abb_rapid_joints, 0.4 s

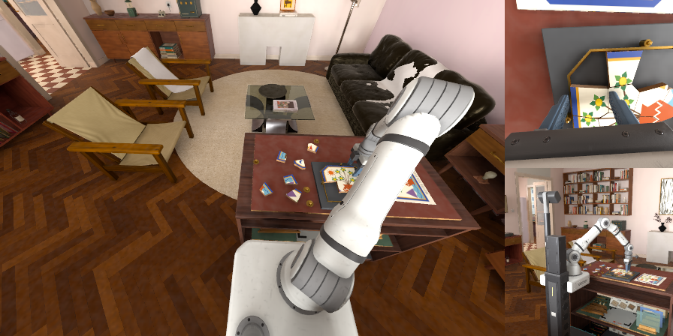R joints 33 42 95 0 43 54, 539 -315 875, -1 0 -100, -100 -5 1, 62. Torso joints 505. Base. Head 3 52. Camera -1 154 1530, 62 3 -78, 5 -100 0
MoveAbsJ [33.2,42.2,95.3,-0.3,42.7,54.0], vmax, fine, tool0;
g_MoveTo 62.0;
Set_torso [505.0];
Set_base [0.0,0.0,0.0];
Set_head [3.0,51.6];

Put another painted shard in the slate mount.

MoveAbsJ [32.6,40.0,94.7,0.1,45.3,53.8], vmax, fine, tool0;
Set_base [-0.1,0.0,0.0];
